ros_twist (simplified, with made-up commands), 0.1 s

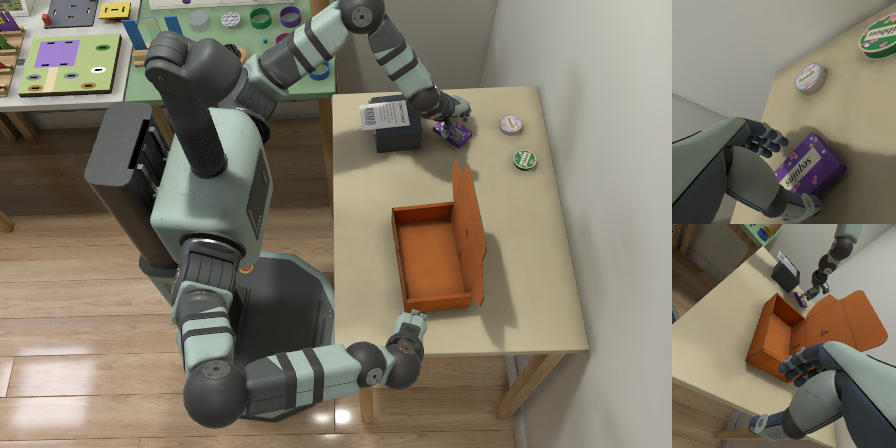R 436 -235 961, 1 1 -100, 18 98 1, 55, tips 13 6 105, 17 73 105, 4 74 106, -10 74 102. L 521 362 835, 1 0 -100, -58 -81 -1, 64, tips 13 -2 104, 18 -77 105, 3 -81 105, -10 -82 102. Base. Camera 422 -620 2155, -11 46 -88, 99 12 -5

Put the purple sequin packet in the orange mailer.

right_twist: {linear: {x: 0.000, y: 0.000, z: 0.000}, angular: {x: 0.00, y: 0.00, z: 0.00}}
right_gripper: {position: 0.055}
right_thumb: {thumb_x: 0.000, thumb_y: 0.000, thumb_z: 0.000}
right_index: {index_x: 0.000, index_y: 0.000, index_z: 0.000}
right_middle: {middle_x: 0.000, middle_y: 0.000, middle_z: 0.000}
right_ring: {ring_x: 0.000, ring_y: 0.000, ring_z: 0.000}
left_twist: {linear: {x: 0.002, y: -0.003, z: -0.050}, angular: {x: 0.00, y: 0.03, z: 0.01}}
left_gripper: {position: 0.045}
left_thumb: {thumb_x: 0.000, thumb_y: -0.038, thumb_z: 0.001}
left_index: {index_x: 0.000, index_y: 0.033, index_z: 0.001}
left_middle: {middle_x: 0.000, middle_y: 0.033, middle_z: 0.000}
left_ring: {ring_x: 0.000, ring_y: 0.035, ring_z: 0.000}
cmd_vel: {linear: {x: 0.000, y: 0.000}, angular: {z: 0.00}}
